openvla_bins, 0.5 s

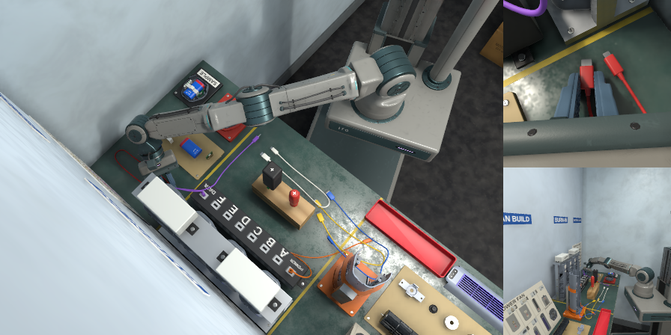R -255 71 1410, 31 82 48, -91 40 -10, 15. Camera 1351, -5 -34 -94

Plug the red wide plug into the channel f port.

125 110 94 125 117 123 0
